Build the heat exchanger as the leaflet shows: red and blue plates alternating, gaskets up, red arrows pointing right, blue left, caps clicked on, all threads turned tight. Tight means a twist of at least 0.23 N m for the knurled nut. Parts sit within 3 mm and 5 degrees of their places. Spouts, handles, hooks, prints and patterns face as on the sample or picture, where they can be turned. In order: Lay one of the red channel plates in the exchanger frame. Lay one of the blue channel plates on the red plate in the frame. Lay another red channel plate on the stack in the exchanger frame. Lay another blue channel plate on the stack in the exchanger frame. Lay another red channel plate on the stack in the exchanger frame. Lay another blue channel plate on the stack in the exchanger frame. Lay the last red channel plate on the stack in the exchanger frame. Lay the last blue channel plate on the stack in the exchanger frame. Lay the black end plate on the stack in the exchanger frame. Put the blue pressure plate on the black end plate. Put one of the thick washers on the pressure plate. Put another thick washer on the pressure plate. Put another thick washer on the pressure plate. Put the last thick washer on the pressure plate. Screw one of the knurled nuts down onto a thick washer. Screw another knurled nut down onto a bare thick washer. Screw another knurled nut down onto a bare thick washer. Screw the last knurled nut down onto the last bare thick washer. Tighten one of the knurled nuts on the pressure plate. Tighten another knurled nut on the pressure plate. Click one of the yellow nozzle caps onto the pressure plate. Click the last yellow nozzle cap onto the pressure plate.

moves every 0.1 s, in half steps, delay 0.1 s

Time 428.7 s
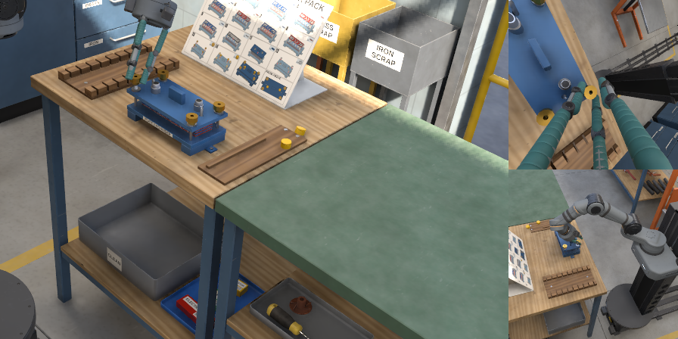C534 R445704645478583449467444424032e422610654

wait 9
R502502501
R501504502
R501508502
R501510502
R500510500
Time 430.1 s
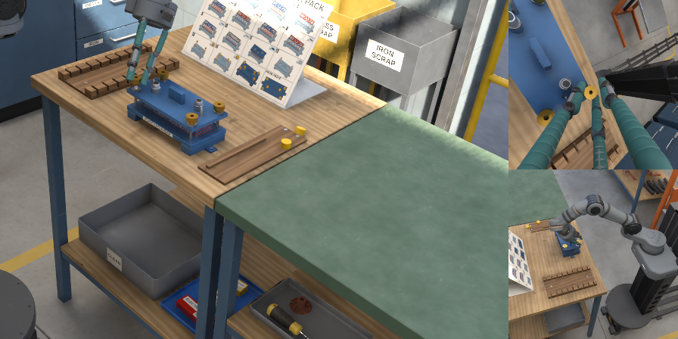C534 R445704645478583449467444424032e422611655

R500508500
R500506500
hold
hold
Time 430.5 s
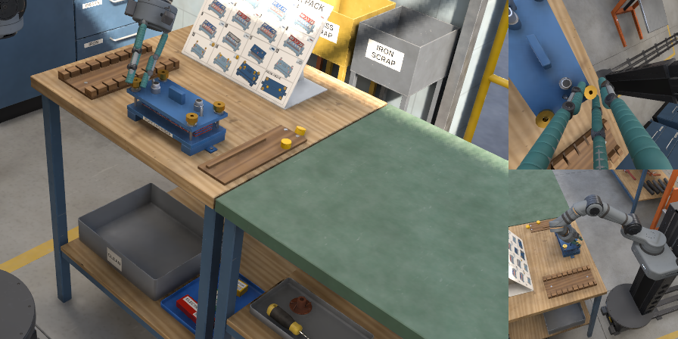C534 R445706645478583449468444424032e423612655

hold
hold
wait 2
R502498501499500498510
R502498501501500496509
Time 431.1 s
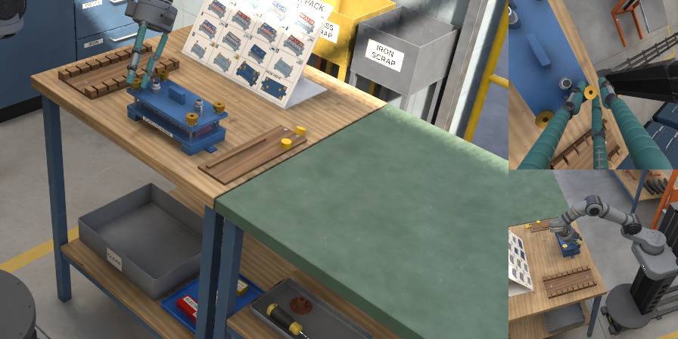C534 R445707645478583449468444424032e423612655

R501500502512500493500
R499502502526500489500
R500502500538502484497
R499502502548502481500
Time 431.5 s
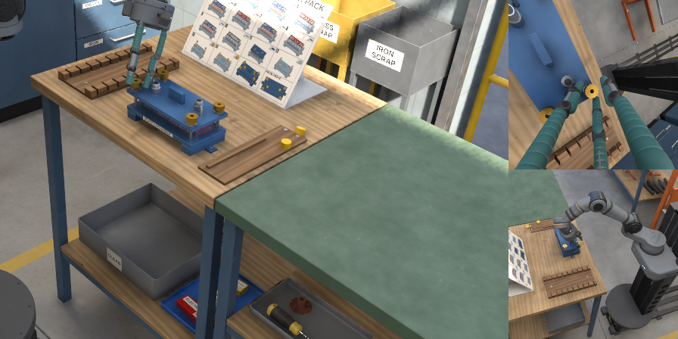C534 R445707646484590460465457417040e420607650

R501504504550500480500
R501502504548500481500
R501502504536500486500
R501502502521500492500
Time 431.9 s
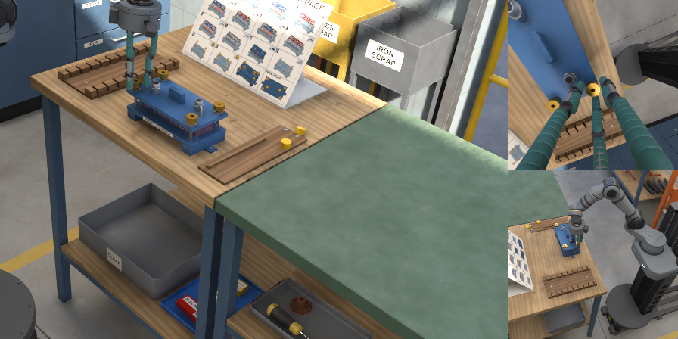C534 R445708646498600493461493408038e412595631

R501502502509500497500
hold
hold
hold
R500500500500524500483
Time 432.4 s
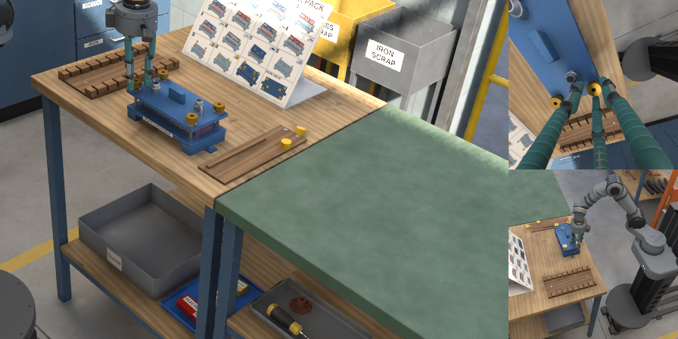C534 R446708647500600500461500408038e409593626

R500500500500554500500
R500500500500582500500
R500500500500602500500
R499500502500612500500
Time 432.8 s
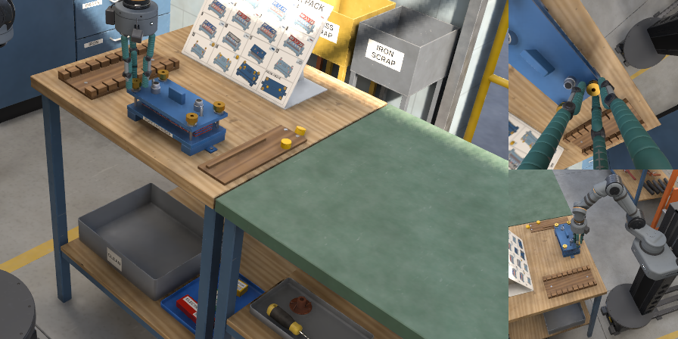C534 R445708647500600499430500429029e410593627

R499500502500616500500
R499500502501616498500e499500498
R501500504501614498500
R501500504502614501490
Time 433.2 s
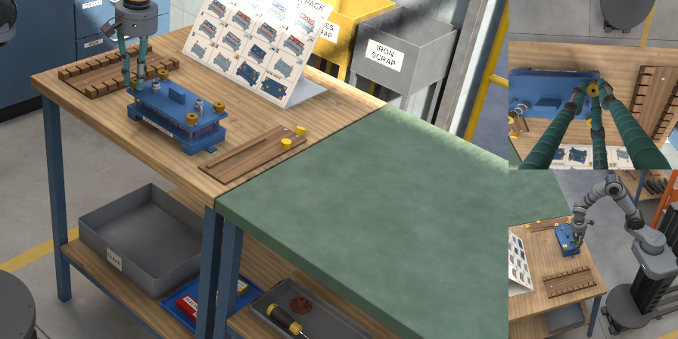C534 R446708646500600499400500507027e410593627

R501500504502616501500
R501500504501616498500
R501500504501616498500
R501500502501614498500
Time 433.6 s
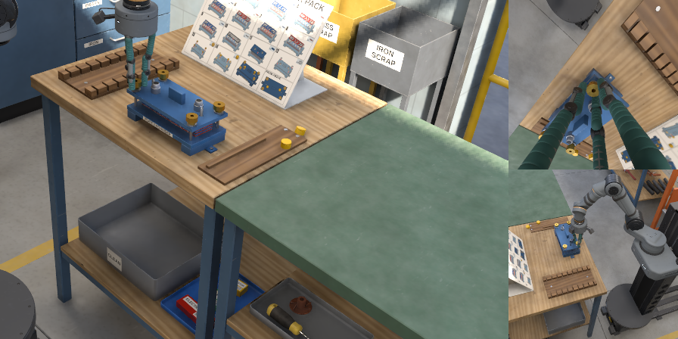C534 R445708646499600500433500575026e410592628

R501500502501614498500
R501500502501614498500
R501500502501616498500
R501500502501616498500
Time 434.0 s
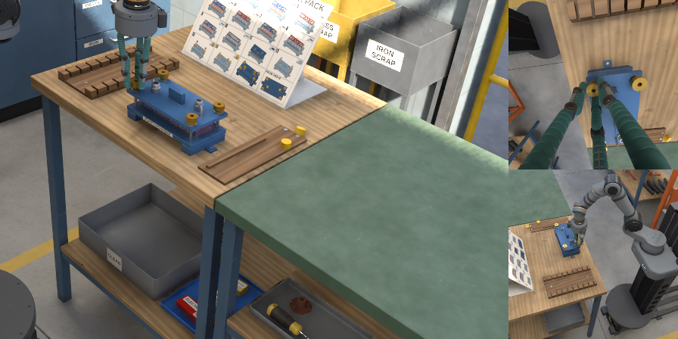C534 R445708646499600500514500599026e410591630

R501500502499616498500
R501500502499616498500
R501500502499614498500
R502500501498614499500
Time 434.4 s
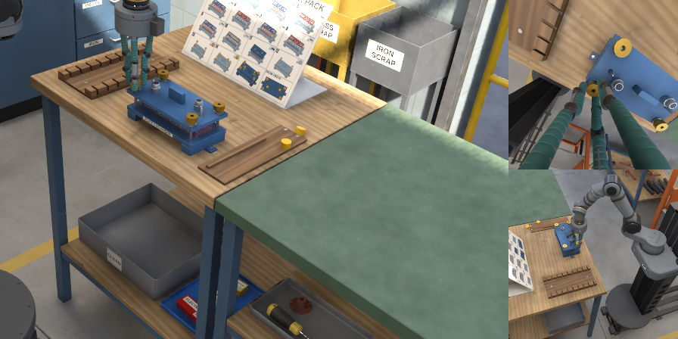C534 R445708647500600500591500542026e410590632

R502500501498616499500e498500506
R500500500498616499500
R500500500500612500500
R499500502500590500500
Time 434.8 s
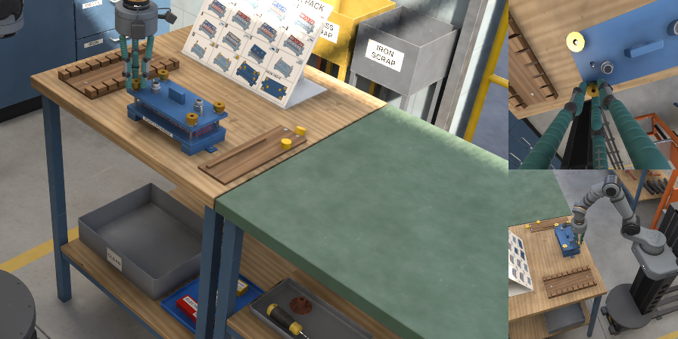C534 R446708647500600500591500458026e410590634

R499500502498566499500
R499500502498536499500
hold
hold
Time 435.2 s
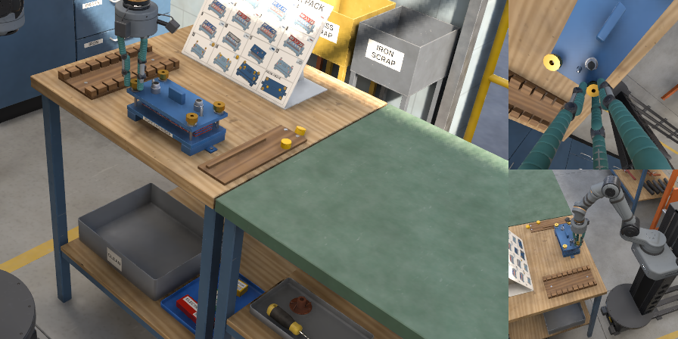C534 R446708647500600500559500419026e410590635

R499500502500476500510
R499500502500448500509
R500500500500420500500
R501500498500398500500
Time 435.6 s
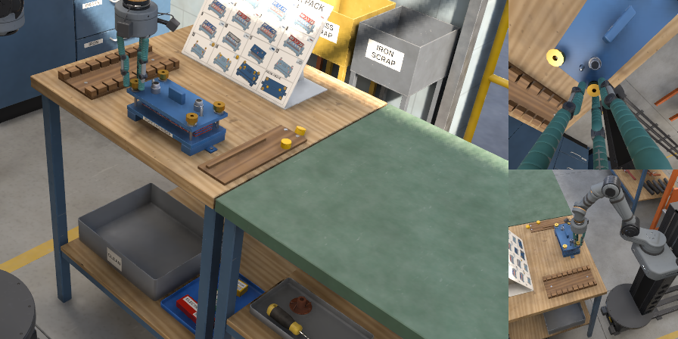C534 R446708647500600500567500426031e410590635

R501500498500390500500
R500500500500388500500
R500500500500390500500
R500500500500390500500
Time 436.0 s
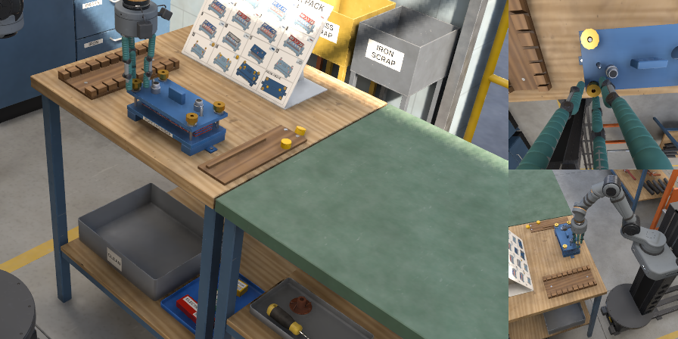C534 R446708647500600500600500504035e410590633

R500500500500388500500
R500500500499388502500
R500500500499388502500
R500500500502388501500e501506482
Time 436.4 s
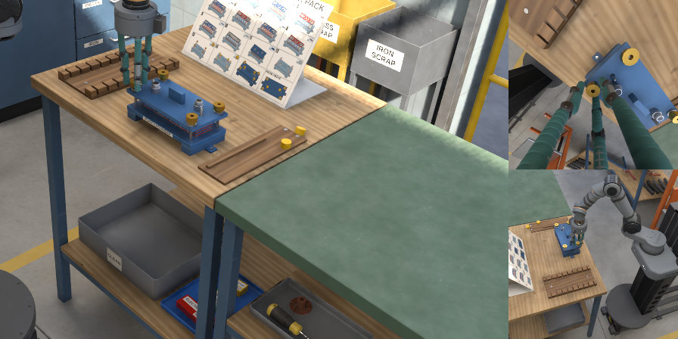C534 R446708647500600500563500577035e410591632

R500500500502390501500
R501500498500390500500
R500500500500388500500
R499500502499388502500
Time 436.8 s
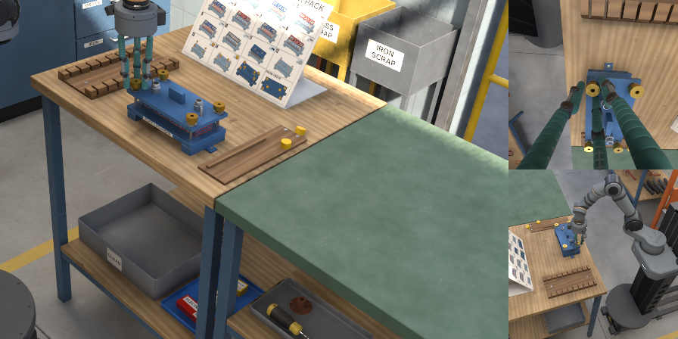C534 R446708647501600500495500600035e410592629

R500500500499388502500
R501500498500388500500
R500500500500390500500
R500500500499388502500
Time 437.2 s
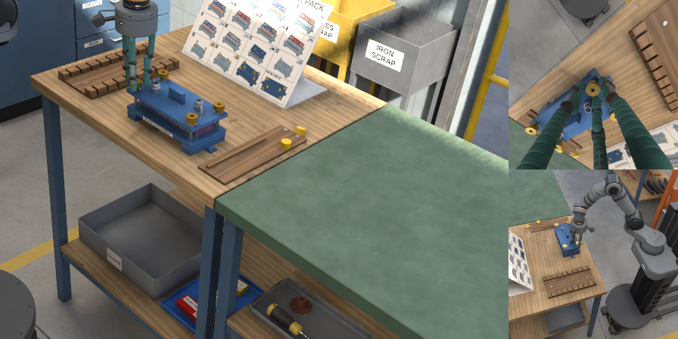C534 R446708647500600500421500561035e410592628

R500500500499388502500
R500500500500388500500
R500500500500388500500
R500500500500388500500
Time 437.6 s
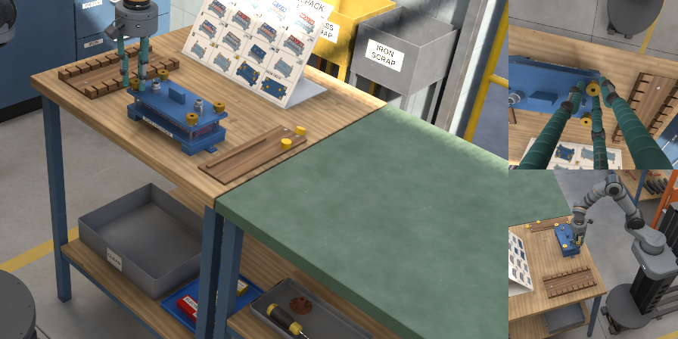C534 R446708647500600500404500471035e410593627

R500500500499388502500
R500500500499392502500
R500500500500412500500
R500500500500442500485
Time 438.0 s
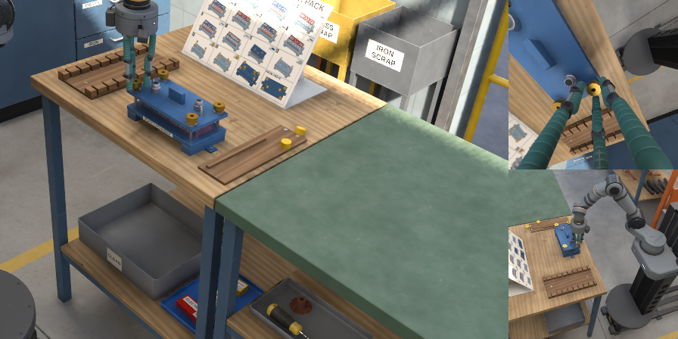C534 R446708647500600500449500414035e410593626

R500500500500492500500
R500500500500540500500
R500500500500578500500e499502496
R501500502500604500500
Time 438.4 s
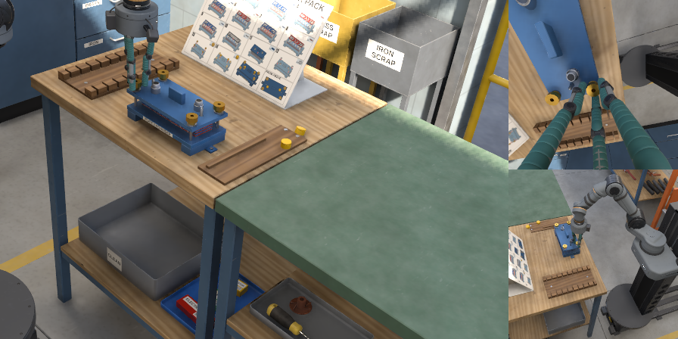C534 R446708646500600500468499405027e410593626

R501500502501616498500
R501500502501616498500
R501500502500616500490
R501500502500616500500
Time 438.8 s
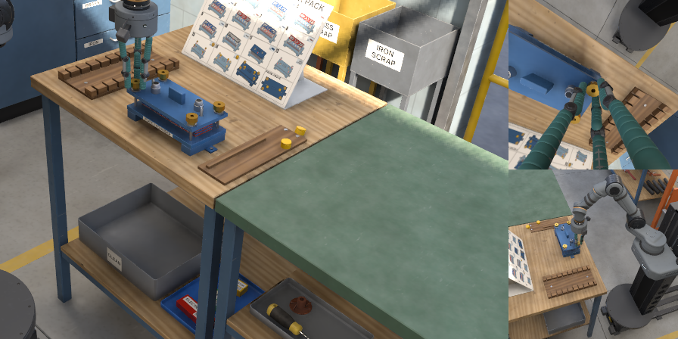C534 R445708646500600500413500450027e410593626

R501500502501616498500
R501500502501616498500
R501500502501616498500
R501500502501616498500
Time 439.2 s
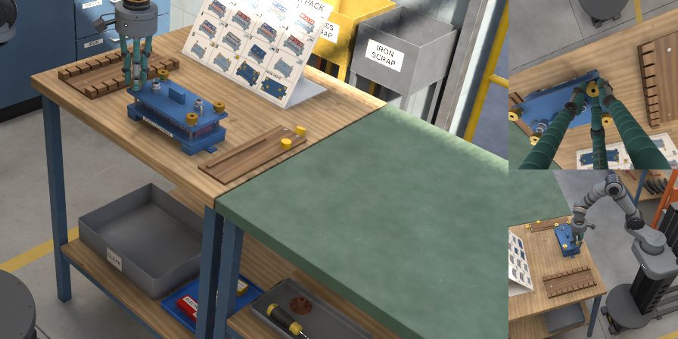C534 R445708646500600500406500535026e410592628

R501500502501616498500
R501500502500614500500
R501500502500616500500
R501500502501616498500
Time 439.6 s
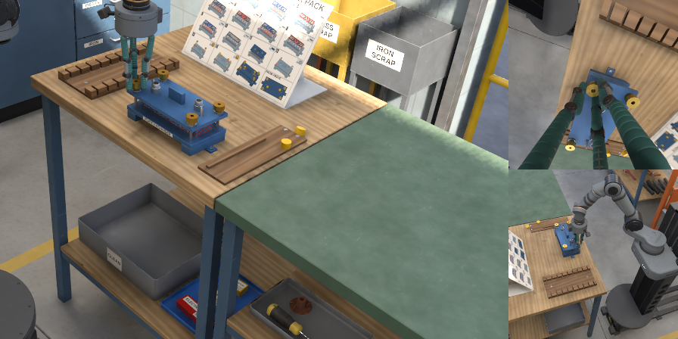C534 R445708647500600500478500597026e410592629

R501500502501616498500e498498501
R501500502500616500500
R501500502500616500500
R501500502500614500500
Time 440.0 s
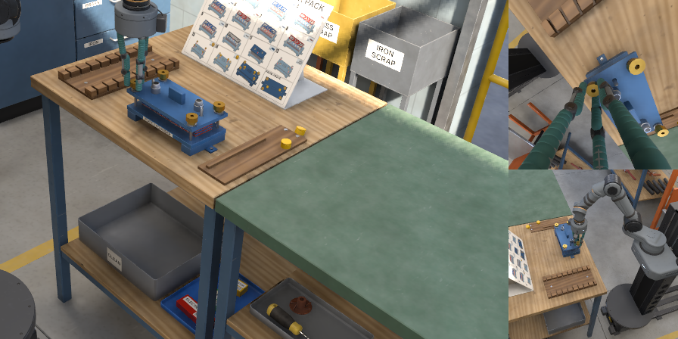C534 R445709647500600500552500585026e410591630

R501500502500614500500
R499500502498616499500
R499500502498616499500
R499500502500616500500
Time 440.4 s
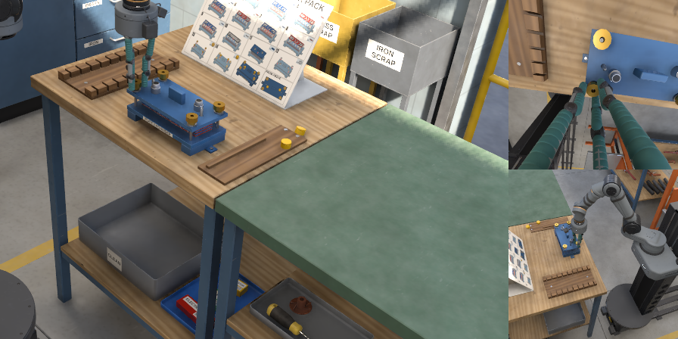C534 R446709647500600500600500504026e410590633

R499500502500616500500
R499500502500612500500
R499500502500592500500
R499500502500566500500
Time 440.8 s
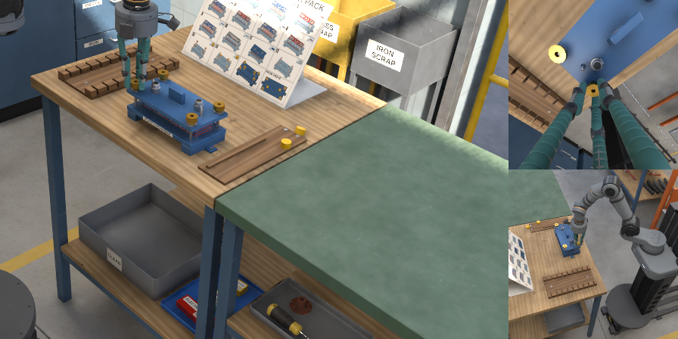C534 R446709647500600500567500426026e410590635

R499500502500536500500
hold
hold
R499500502500474500510
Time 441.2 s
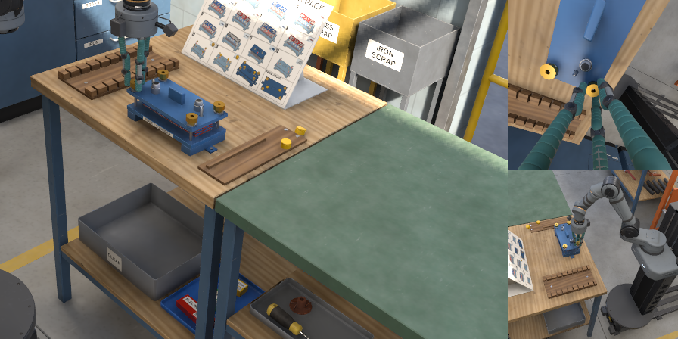C534 R446709647500600500541500409026e410590636

R499500502500446500509
R499500502500418500500e500500487
R500500500500396500500
R501500498500386500500
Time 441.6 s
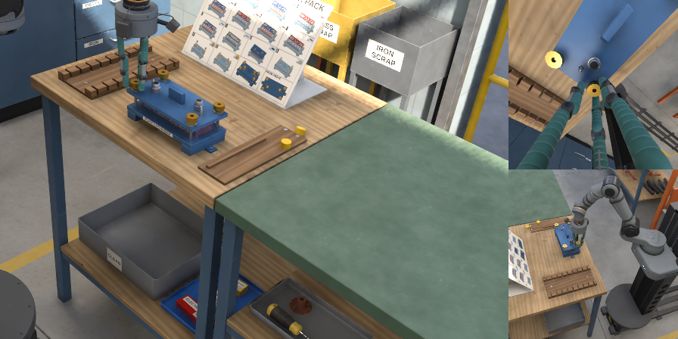C534 R446709647500600500571500430036e410590635

R500500500500386500500
R500500500500386500500
R500500500500384500500
R500500500502384501500
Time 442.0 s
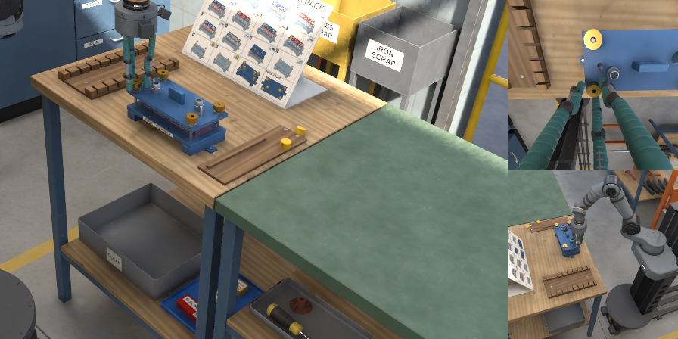C534 R446709647500600500600500498035e410590633

R500500500501386502500
R500500500499386502500
R500500500500384500500
R500500500500386500500
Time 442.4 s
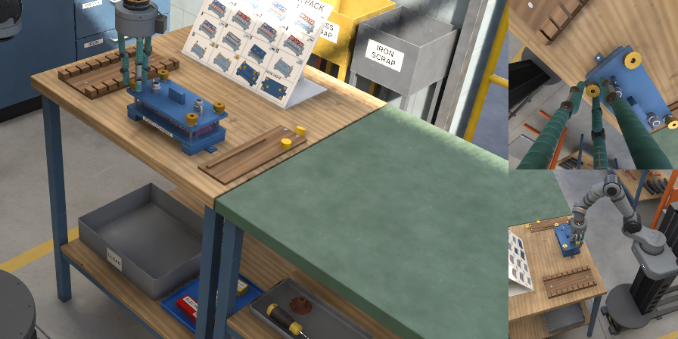C534 R446709647500600500557500582035e410591631

R501500498500386500500
R500500500502386501500e501506484
R500500500501384502500
R499500498499384502500
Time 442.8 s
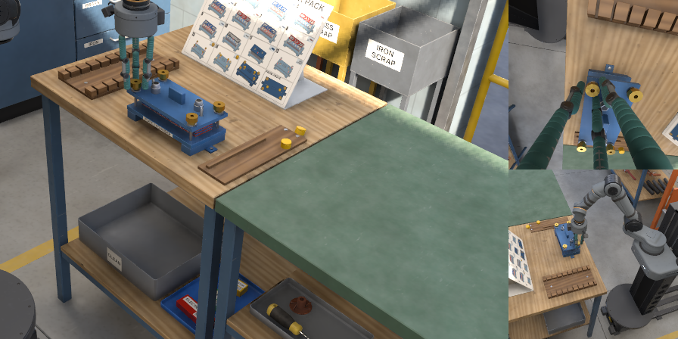C534 R446709647500600500474500596035e410592629

R500500500500384500500
R499500502500386500500
R500500500500386500500
R500500500500386500500
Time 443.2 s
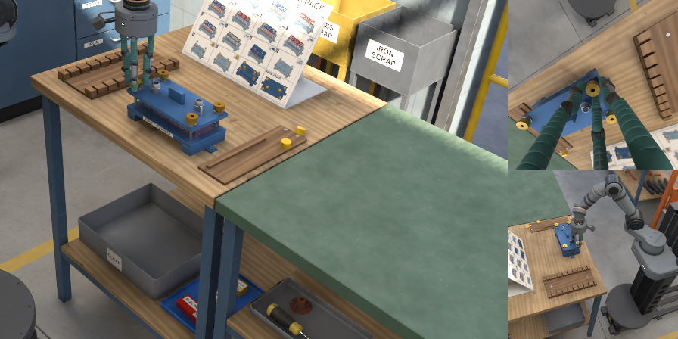C534 R445709647500600500409500541035e410592628

R500500500499386502500
R500500500499384502500
R500500500500384500500
R500500500500386500500
